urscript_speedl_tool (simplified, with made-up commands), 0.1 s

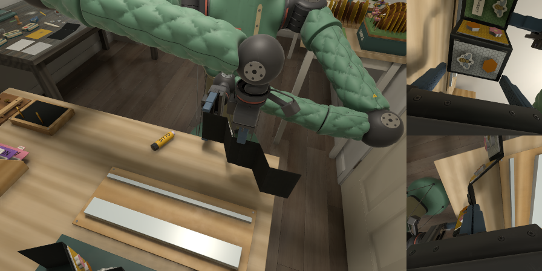R 107 426 392, 0 100 0, -31 0 -95, 1. L 22 487 501, -33 1 -94, 0 -100 -1, 110. Camera 585, 2 73 68, 100 -3 0

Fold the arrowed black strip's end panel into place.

right: speedl(in_tool([0.000, 0.000, 0.000, 0.00, 0.00, 0.00]), a=5)
right: rq_move(254)
left: speedl(in_tool([0.000, -0.004, -0.056, 0.00, 0.00, 0.00]), a=5)
left: rq_move(0)
